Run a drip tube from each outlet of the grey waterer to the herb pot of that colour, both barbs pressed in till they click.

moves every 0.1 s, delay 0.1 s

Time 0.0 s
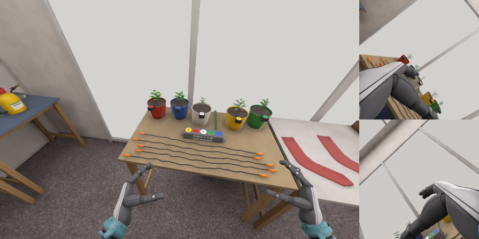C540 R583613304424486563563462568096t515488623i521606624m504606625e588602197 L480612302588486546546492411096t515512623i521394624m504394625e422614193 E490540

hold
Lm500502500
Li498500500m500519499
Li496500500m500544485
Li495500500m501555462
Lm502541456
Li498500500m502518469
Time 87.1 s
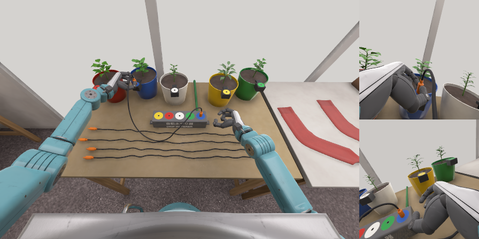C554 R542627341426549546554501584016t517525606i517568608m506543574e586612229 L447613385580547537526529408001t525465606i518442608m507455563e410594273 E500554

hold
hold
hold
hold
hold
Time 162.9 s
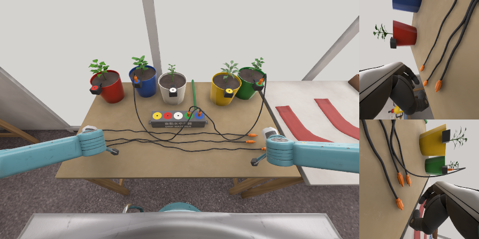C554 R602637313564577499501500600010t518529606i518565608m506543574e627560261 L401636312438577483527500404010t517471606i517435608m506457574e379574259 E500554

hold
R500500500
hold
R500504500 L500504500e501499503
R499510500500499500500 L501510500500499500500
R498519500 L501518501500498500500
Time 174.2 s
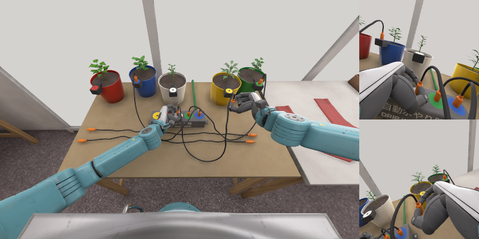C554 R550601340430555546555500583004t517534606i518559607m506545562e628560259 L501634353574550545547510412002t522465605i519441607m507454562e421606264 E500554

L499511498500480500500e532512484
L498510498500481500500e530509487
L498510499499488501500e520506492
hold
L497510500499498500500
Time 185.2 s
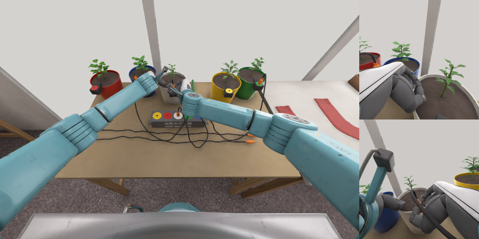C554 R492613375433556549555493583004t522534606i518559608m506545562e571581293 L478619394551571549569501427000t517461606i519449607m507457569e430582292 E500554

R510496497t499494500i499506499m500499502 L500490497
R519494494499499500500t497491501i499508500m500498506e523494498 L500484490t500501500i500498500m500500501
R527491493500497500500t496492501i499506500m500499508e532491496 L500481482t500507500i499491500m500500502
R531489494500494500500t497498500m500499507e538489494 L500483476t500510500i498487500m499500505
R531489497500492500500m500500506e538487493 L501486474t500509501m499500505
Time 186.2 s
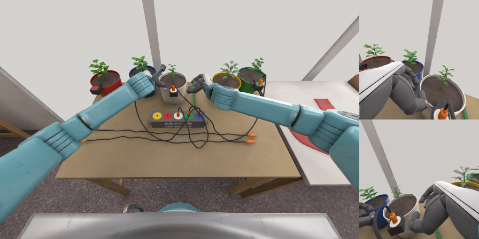C554 R512606371426556537541494591015t517526606i517568607m506543574e596573289 L478608379551571549569500427010t517471606i518435607m506457574e419585287 E500554

R502500501 L500500499
hold
hold
hold
R502499495t500503500i500498500 L500500494
R505498489t500503499 L499498485
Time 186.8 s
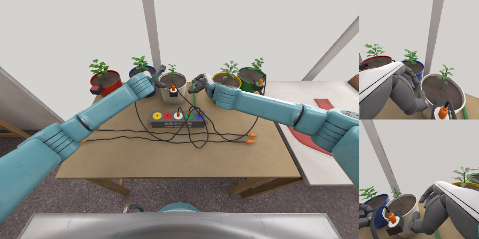C554 R513606371426556536540494591015t517525606i517568607m506543574e597572289 L478608378551571549569500427010t517471606i518435607m506457574e418585287 E500554

R511497480499499497500t501509497i501492497m500500498 L495497472499502503500
R517497472498499493500t500501500i500499500m500500501 L489496461497503506500e475500488
R523497466496498486500t501506498i501493497m500500499 L480496453495506512500e467494487
R528499463495497480500t500497502i500502502m500500501 L471497450493508518500e462488485
R531500463494496477500t500502499i500496499 L462499453492509520500e460484484
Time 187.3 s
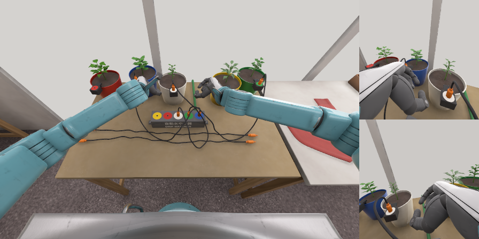C554 R521605360432565534538492592007t517531605i518563606m506543573e606568284 L474606362546577544565504424010t517471606i518435607m506457574e408585281 E500554

R533502465493496476500t500497502i499503502 L457500457492510521500e459480481
R534505467493496476500t500498501 L452503462492510521500e459478478
R535506469494496476500 L449505466492510521500e461475475
R536509470494496476500 L447508470491510521500e463474473
R537511472493496476500 L446509473492510521500e467473470
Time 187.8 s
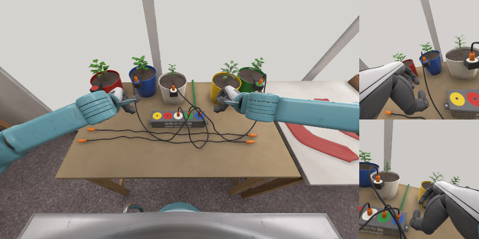C554 R539607341463590522528488595009t518530606i518564608m506543574e617556278 L449607339520594527548515413010t517471606i518435607m506457574e387575270 E500554

R538514474493496476500 L445512477492509521500e470473469
R538515476494496476500 L445514480492509521500
R538518478494496476500e506495493 L445517483492509520500
R538521481494496476500 L445520486492509520500
R537524484494497477500 L445524489492510521500
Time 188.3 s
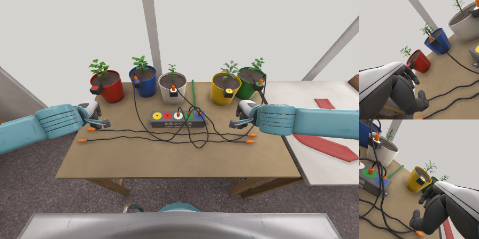C554 R561615327504599511516489598009t517529607i518564608m506543574e622552273 L419614326486598512525516405010t517471606i518435607m506457574e372561254 E500554

R536528487494497477500 L447528492493510521500
R532530493494496476500 L452531496493509520500
R526531497494496476500e487510515 L459531500493509520500
R519528502494497478500 L469529502493509519500
R512524505495497481500 L478526503494508517500
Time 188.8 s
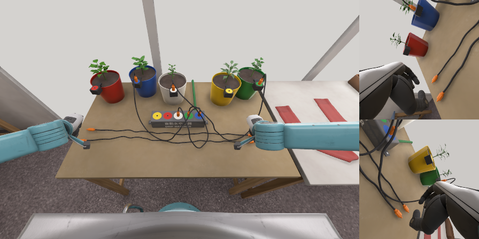C554 R580629321545589502505495600009t517529607i518564608m506543574e621556274 L391628323452588505503508400010t517471606i518435607m506457574e369558246 E500554

R507517504497498486500 L487518503496505512500
R504510503498499491500 L493511502497503508500
R501505501 L497505501
hold
hold
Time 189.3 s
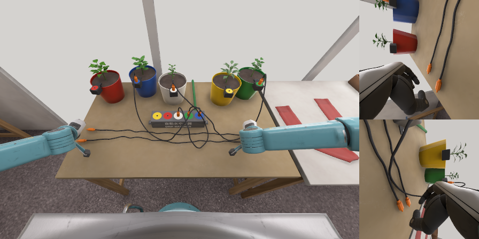C554 R585637322564577499501500600009t517529607i518564608m506543574e614560280 L383637324436577504494500400010t517471606i518435607m506457574e371563249 E500554

hold
hold
R500506500
R501514500 L500501500
R501524500 L501507501500496500500
R501528500500501499500 L502514501500491500500
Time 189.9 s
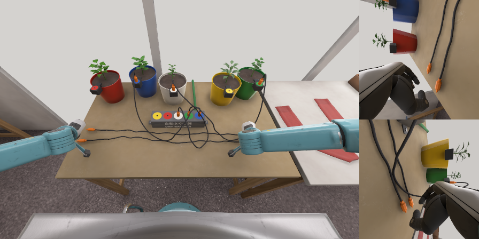C554 R585641322564577499502500600009t517529607i518564608m506543574e613562281 L383637324436577503494500400010t517471606i518435607m506457574e371563249 E500554

R500523500e491511504 L503523501500490500500
R500514500e494505503 L503529500500491501500
R500508499 L502525500
R500507498500501501500 L501516500500498500500
R500506498 L500510500
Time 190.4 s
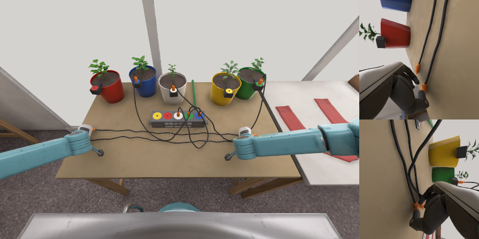C554 R585650322565576498503500600009t517529607i518564608m506543574e609567282 L384649324436576494508500400010t517471606i518435607m506457574e377572254 E500554

R500505498500501500500 L500508500e502501503
L500505500
R501503499 L500502501
R501503499 L500502500
hold
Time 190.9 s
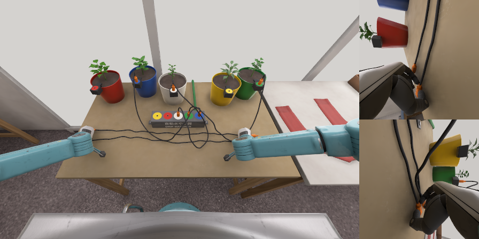C554 R585652322564577498504499600010t517529607i517565608m506543574e609568282 L384652324436576494509500400010t517471606i518435607m506457574e378574255 E500554

hold
Rt500505500i501495500 Lt500495500i500504500
hold
Ri501495500 Li501505500
Ri500499500 L500501499i501505500
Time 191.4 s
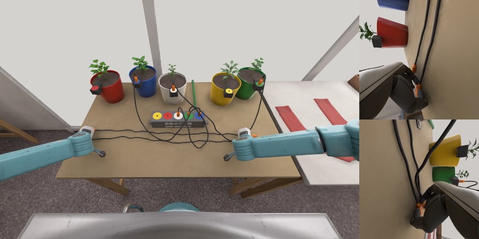C554 R585651322564577499504499600005t517533607i518563608m506543574e609568282 L384652324436577495509500400005t517467606i518437607m506457574e378574255 E500554

hold
Rt500501500 Lt501501499i500502499
Rt500502500 Lt501495497i501506497m500500498
Lt502488494i502511494m500500497
Rt500498499i500499499 Lt501487493i502512493m500500497
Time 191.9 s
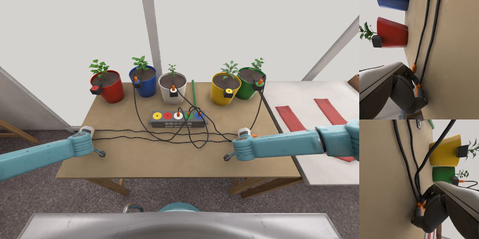C554 R585651322564577499504499600003t517535607i518564608m506543574e609568282 L384652324436577495509500400003t518466605i518440607m506457573e378574255 E500554

Rt501503497i501493497m500500499 Lt502486493i503514493m500500497
Rt501509494i502488494m500500497 Lm500500497
Rt502514493i503485492 Lm500500497
Rm500500497 Lt501486493i500514492m500500497
Rm500500497
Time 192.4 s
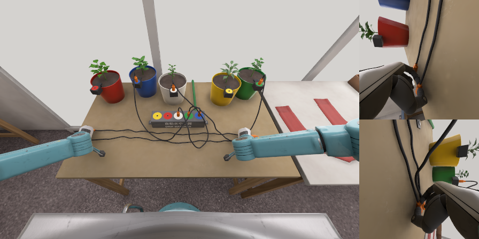C554 R585652322564577498504499600002t518536605i518562607m507543571e609568282 L384651324436576495509501400001t518465605i522441607m506457568e378574255 E500554

Rm500500497 Lm500500497
Ri503485492m500500497
Rm500500497
Lt505487494m500499498
Rt501513492m500500497
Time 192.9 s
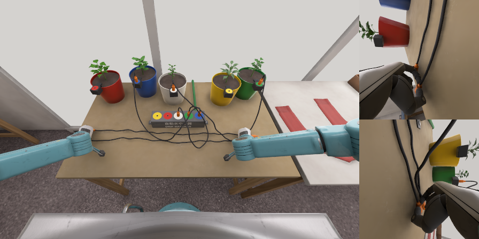C554 R585651322564577498504499600001t518536606i518562607m507543566e609568282 L384651324436576495509501400000t516464605i524442607m506457564e378573255 E500554

hold
hold
Rm500501499
Lt505487494i498514492m500499500
hold
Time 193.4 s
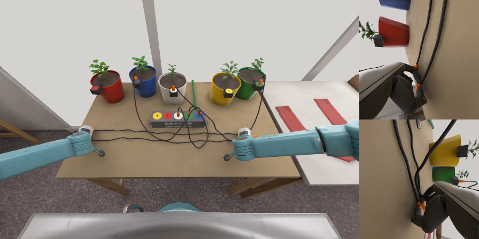C554 R585651322564577499504499600002t518536606i518562607m507544564e609568282 L384651324436577495509501400001t517464605i524442607m506456563e378573255 E500554

R501501498 L500500499
R501498498 L500495500t503488494i503512493
R501495497 L500492499
R500491493 L500489494t501491496i502508495m500500499
R499488483t501511494i503487494m500501499 L501488483t500495498i498506497
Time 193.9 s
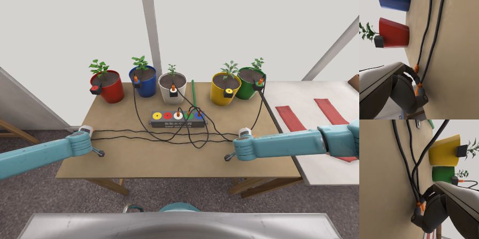C554 R585650321564577498504500600002t518536606i518562608m507544563e609568281 L384649323436577494509500400002t520465606i521441608m506455563e377573254 E500554

R499487472t500506496i501491496 L502488472i498507496
R499489463t500505497i500493496e509499492 L502489463i500506497
R498491459t500506497i500492496e507501492 L502491459t500493496i501507496
R498491457t501508496i502491495e507504490 L502491457t501491496i502508496
R498492460t501510495i502489495e505506490 L502491460t501489495i502510495
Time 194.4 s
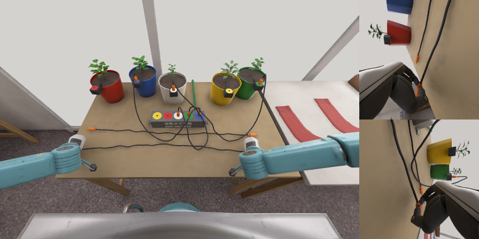C554 R584644304564577498504500600003t518536606i518561608m507545562e614566277 L386643306436577495508500400003t520466606i518441608m506455562e371566246 E500554

R499494471t501512494i503488494e503505494 L501494471t500488494i502511494
R499496483t501512493i503487493 L501496484t501487493i502512493
Rt500508496i501491495 L500498494t500492496i502508496
Rt500505497i499494496 L500500498t500494497i501506497
hold
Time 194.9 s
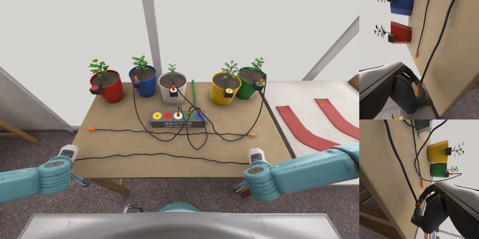C554 R584641293564577498504500600003t518536606i519561608m507545562e616568274 L386640295436577495508500400003t520466606i519441608m506455562e369560240 E500554

R500500500
hold
hold
R500500499
L500500500
hold
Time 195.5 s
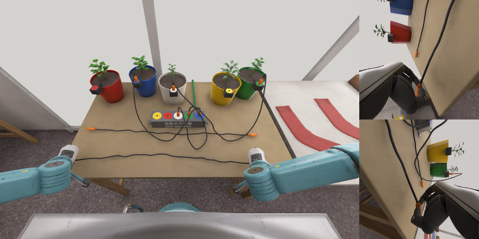C554 R584641292564577498504500600003t518535605i518561608m507545562e616568274 L386640295436576494508500400003t520466606i518441608m506455562e369560241 E500554

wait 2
Re505508487
Re509516476 Lt499494497
Re509517473
R500500500e507516475
Re505516475
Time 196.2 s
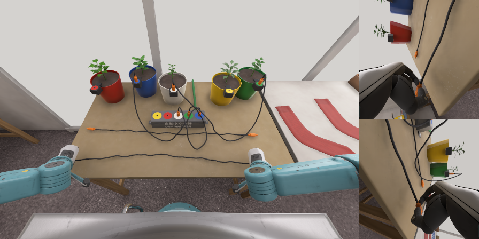C554 R584641292564577497504500600003t518535605i518561608m507545562e619573266 L386641295436577494508500400003t519466606i518441608m506455562e369560241 E500554

Re503516475
Re502515475
Re501515476
Re499515476
Re498515475
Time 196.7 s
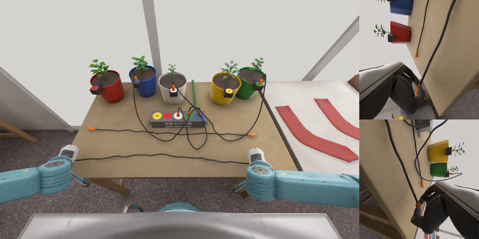C554 R584641292564577497504500600003t518535605i518561608m507545562e620582253 L386641295436577494508500400003t519466606i518441608m506455562e369560241 E500554

Re496515475
Re494515474
Re493515474
Re491516473
Re488517472
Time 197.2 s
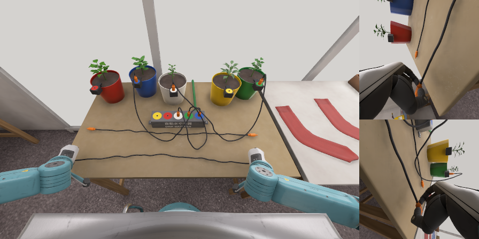C554 R584641292564577497504500600003t518535605i518561608m507545562e618590240 L386641295436576494508500400003t519466606i518441608m506455562e369560241 E500554

R499500500e485517471
Re483516470
R500500500e487511478
Re494505490
Lt499494498
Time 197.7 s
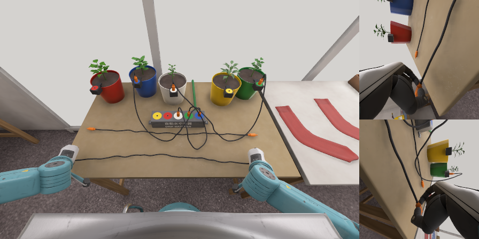C554 R584641292564577497504500600003t518535605i518561608m507545562e611598226 L386641295436577494508500400003t519466606i518441608m506455562e369560241 E500554

hold
hold
hold
R500512500
R500523500500501500500
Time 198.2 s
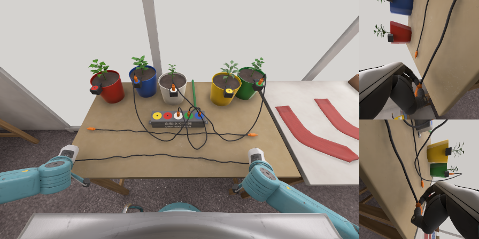C554 R584641292564576498504500600003t518535605i518561608m507545562e610598225 L386641295436577494508500400003t518466606i518441608m506455562e369560241 E500554

R500524500
R500519500t500505498i500495498
R500511500t500502499i500498499
R500504500t500499500i500501500
Rt500498500
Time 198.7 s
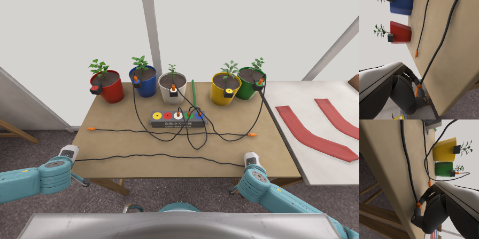C554 R584651292565576497505500600003t518535606i518561608m507545562e608600224 L386641295436577494508500400003t518466606i518441608m506455562e369560241 E500554

Rt500497501i500502500
Rt500497501i500503500
Rt500498500
Rt500498500m500499505 Li501507496
Rt500498500m500499506
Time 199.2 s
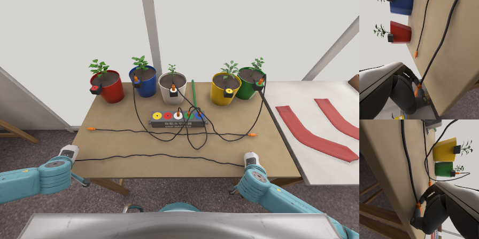C554 R584651292564576497505500600008t518532606i518564608m507545562e608600224 L386641295436576494508500400003t518466606i518441608m506455562e369560241 E500554

Rm500500506
Rm500500506
R501502501t500499500m500500505
R501503502t500503500i500497500m500499505
Rt500505500i500495500
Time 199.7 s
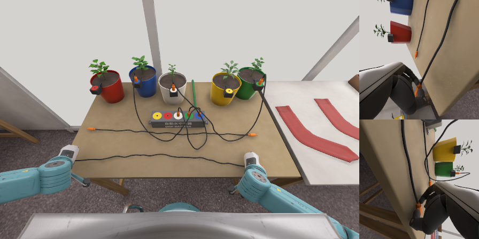C554 R584651293564576497505500600010t518530606i518565608m507544572e608600224 L386641295436577494508500400003t518466606i518441608m506455562e369560241 E500554

hold
Ri500495500
Rt500497500i500499500
Rt501502498i501495498m500500498
Rt501509495i502490494m500500497
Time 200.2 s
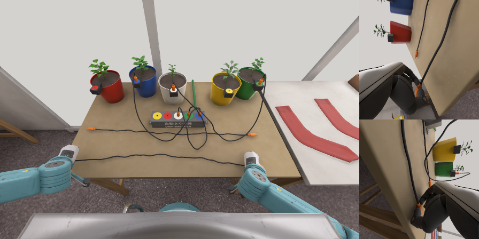C554 R584651293564576497505499600004t517533606i518561608m507543574e608600224 L386641295436577494508500400003t518466606i518441608m506455562e369560241 E500554

Rt502514492i503487492m500500497
Rt501513493m500500497
R500502499t501514493i502486493m500500497
Rm500500497
R499503499499500501500t502513494m500500497
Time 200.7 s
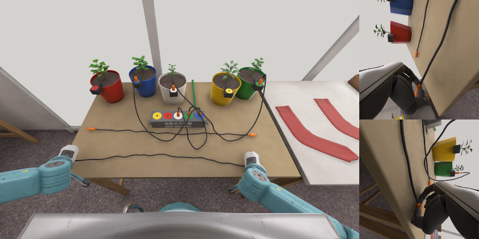C554 R585651293565576497505499600002t517535605i521559607m507543570e608600224 L386641295436577494508500400003t518466606i518441608m506455562e369560241 E500554

Ri500486492m500500497
R499504498
Rt503514493m500500497
hold
hold
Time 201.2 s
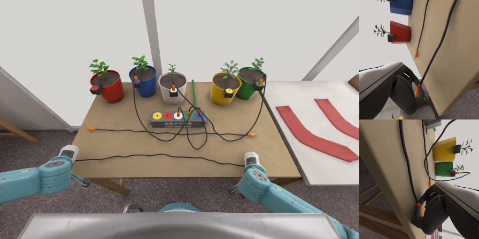C554 R584651293564577497505499600002t517534606i518559608m507543566e608600224 L386641295436577494508500400003t518466606i518441608m506455562e369560241 E500554

Rm500501498
hold
hold
R500498499 L502495500
R500492500 L506489500
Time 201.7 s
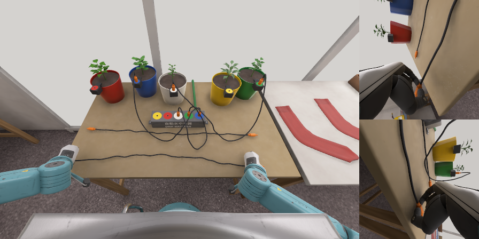C554 R584651293564577497505500600002t518534606i518559608m507544563e608600224 L386641295436577494508500400003t518466606i518441608m506455562e369560241 E500554

R499482502501501503500t502512494i503488493m500501500 L512480502501499496500
R496472504503502508500t502508496i502491495m500501499 L519473505503498492500
R492463508505504516500t501505497i500494496e511491503 L530467509505497484500
R488457512507505522500t501505498e511490505 L541466514507496478500
R484456516508506525500 L547470519507495475500
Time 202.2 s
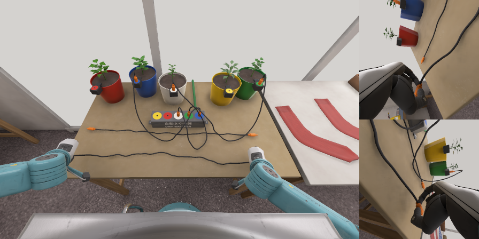C554 R582640295554584498508497600003t518534606i520559608m507545562e611597225 L395629297446584496511503401003t517466606i518441608m506455562e367556240 E500554

R482463518507506524500m500500501 L550477522508495474500
R488478514504504515500 L551484524508495473500
R496492506502501506500 L548489523507496475500t500493497i502508495
R500499501 L531494515505498485500t500491496i502510494
L511498505502499494500t501489495i503511493
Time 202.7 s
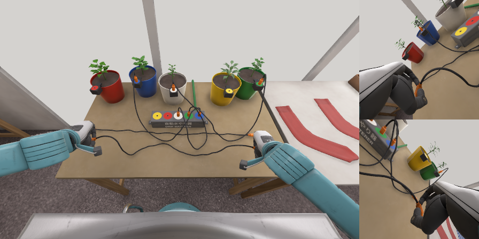C554 R575626302524597504518492598003t518534606i519559607m507545563e612597227 L420619307486599505522508403003t517466606i518441608m506455562e369559246 E500554

Lt500494497i501508495
Lt501495498i501507496
hold
hold
hold
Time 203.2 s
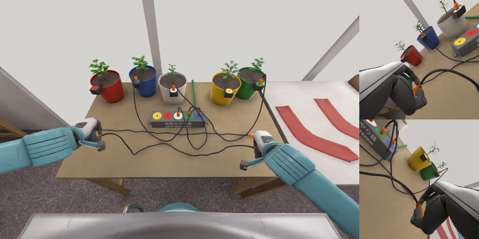C554 R575626302524597505518491598003t518534606i519559607m507545563e612597227 L426618310495600508524509403003t517466606i519441608m506455562e370560247 E500554

L499501499
hold
hold
hold
hold
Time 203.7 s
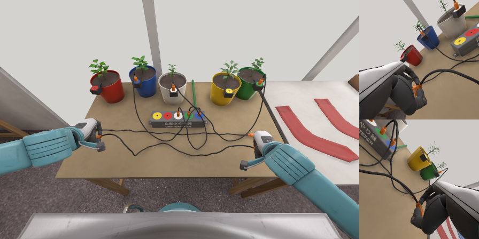C554 R575626302524597505518491598003t518534606i519559607m507545563e612597227 L425618310495600508524509403003t517466606i520441608m506455562e370560247 E500554

hold
hold
hold
R500498505501501503500 L504499504501500498500
R500495511502502508500 L508498508502499494500e501499505
R498490520504503515500 L516498515504497487500
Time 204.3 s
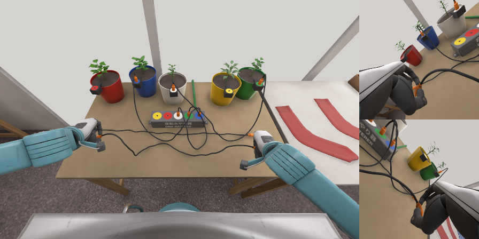C554 R575626303523597505518491598003t518534606i519559607m507545563e612597227 L426618310496600508524509403003t517466606i520441608m506455562e370560247 E500554

R494485527507505521500 L523498522505496482500
R488481533508506524500 L530499526506497480500
R481479535508506525500t501507497i501493497e487510516 L535500529506497479500t502493498
R476478534508506525500t501508496i501492496 L537502530507496479500t502492497i500509495
R473478532508506524500t501510495i502490495 L538505529507496479500t503490496i501510494
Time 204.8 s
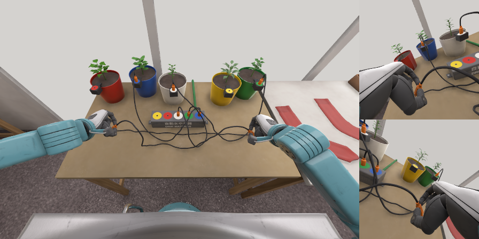C554 R570619315491599514529489595003t518534606i519559607m507545563e609599232 L438617321522596516531509405003t517466606i520441608m506455562e373565253 E500554

R470479529508506524500t501511495i502489494 L539508527506496479500t503489495i502511493
R468480526508506525500t501513494i502488493 L538510526506496479500t502487494i503513492
R471483522508506525500t502514493i503486492 L534512522507496479500t502486493i503514491
R474486518509505524500 L528513518507496480500e520528499
R479490514508505523500t501515492i503485491 L522513514506496481500i503514491e518525495
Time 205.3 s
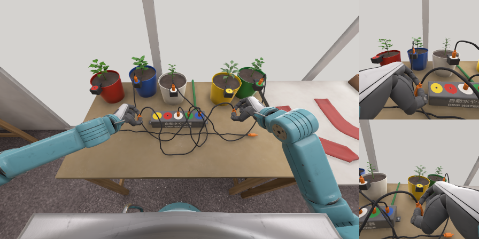C554 R551606333448580532545494589003t518534606i518559608m507545563e594608240 L461621337558576530542505409002t518466606i518442607m506455562e384582258 E500554

R484493510507505521500t500512494i502489494 L517512510506496483500e516523492
R489496506505504515500t500507497i501493497m500500499 L511510506504497487500e513518491
R494498503503502509500 L506506504503499492500t501490495i502511493
R497498502502501504500 Lt500495498i500507496
R499500501 L501501500i500506496
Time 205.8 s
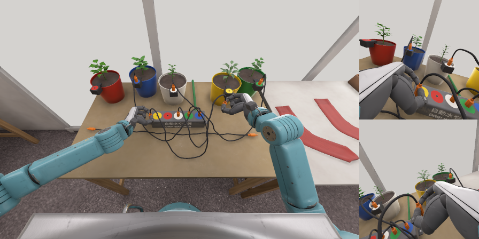C554 R543602338429556544552500585003t518534606i518559608m507545562e583613236 L470626343573555539547500412002t518466606i519442607m506455562e392592255 E500554

L500500500500499500500
hold
hold
hold
hold
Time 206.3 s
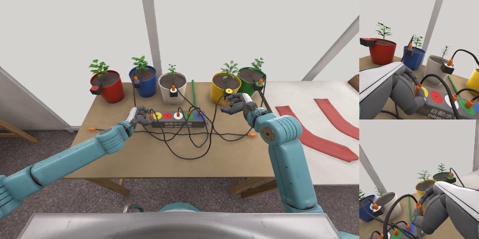C554 R542602339429555544553500585003t518534606i518559608m507545562e583613236 L470626343574555540548500412003t518466606i518441607m506455562e392593255 E500554

hold
hold
L504500502
L510500505501500499500
L518500509502500499500
L524500513503500499500
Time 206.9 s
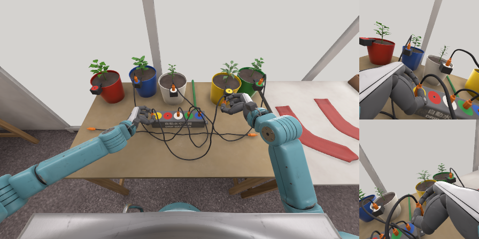C554 R542602339429555544553500585003t518534606i518559608m507545562e583613236 L473626344574554540548501412003t518466606i518441607m506455562e394594256 E500554

L527501515503500499500
L526502514503500499500
L522504512503500499500e521509510
L517505509
L510506505
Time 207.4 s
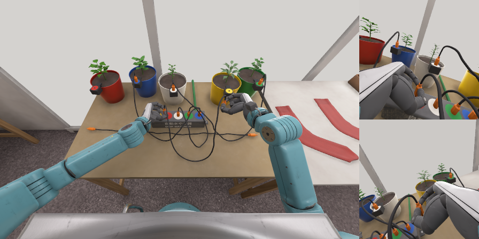C554 R542601339429555544553500585003t518534606i518559608m507545562e583613236 L486627351575550543547505412003t518466606i518441607m506455562e406600261 E500554

L504505502
L501504501
hold
L500500500
hold
hold
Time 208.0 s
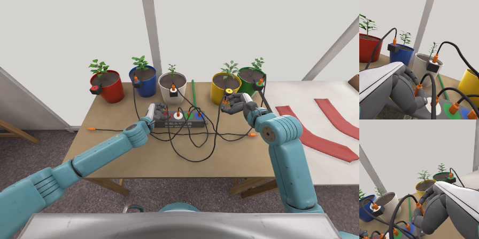C554 R542601339429555544553500585003t518534606i518559608m507545562e583613236 L488629352575550543547505412003t518466606i518441607m506455562e410601262 E500554

hold
L499501499498500501500t501493497i502507496
Rt501506498i502492496m500500501 L499502499497500501500
L499503500497500501500
L500505500
L500506500500500500500
